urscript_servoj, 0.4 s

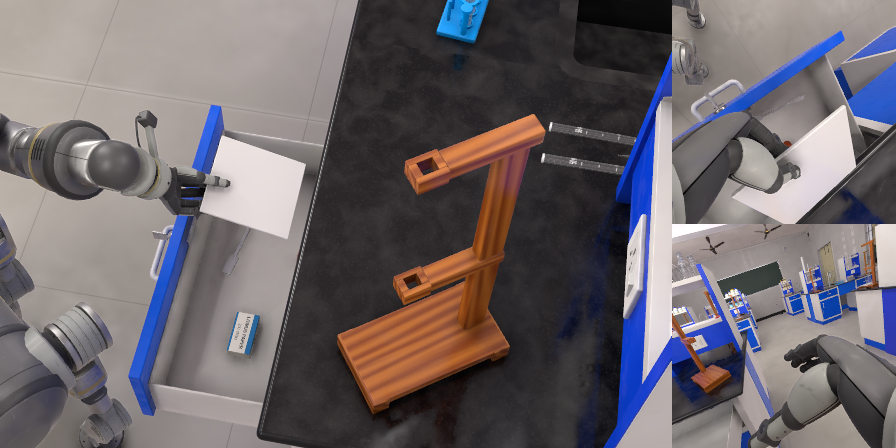R joints 11 18 7 140 -121 73 -135, 461 -103 410, 10 88 -47, 99 -3 14, 81, tips 13 -10 103, 18 89 104, 3 90 105, -11 90 102, -24 88 86. L joints -11 5 25 138 164 95 18, 334 448 239, 58 76 -29, 39 5 92, 0, tips 15 -32 104, 18 -43 106, 6 -42 104, -10 -39 101, -22 -39 91. Torso joints 260. Camera 1129 -76 1693, -37 36 -86, 69 72 0
servoj([0.1919, 0.3076, 0.1217, 2.4350, -2.1112, 1.2723, -2.3491]) # right
rq_move(0) # right
set_thumb([0.013, -0.010, 0.103]) # right
set_index([0.018, 0.089, 0.104]) # right
set_middle([0.003, 0.090, 0.105]) # right
set_ring([-0.011, 0.090, 0.102]) # right
set_little([-0.024, 0.088, 0.086]) # right
servoj([-0.1854, 0.0839, 0.4278, 2.4102, 2.8659, 1.6660, 0.3182]) # left
rq_move(255) # left
set_thumb([0.015, -0.032, 0.104]) # left
set_index([0.018, -0.043, 0.106]) # left
set_middle([0.006, -0.042, 0.104]) # left
set_ring([-0.010, -0.039, 0.101]) # left
set_little([-0.022, -0.039, 0.091]) # left
set_torso([0.260])

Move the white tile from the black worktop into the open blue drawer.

servoj([0.1940, 0.3077, 0.1216, 2.4367, -2.1116, 1.2735, -2.3469]) # right
servoj([-0.0359, 0.0063, 0.6150, 2.2107, 2.8590, 1.7168, 0.0288]) # left
set_thumb([0.017, -0.068, 0.081]) # left
set_index([0.015, -0.018, 0.092]) # left
set_middle([0.004, -0.031, 0.099]) # left
set_ring([-0.010, -0.035, 0.099]) # left
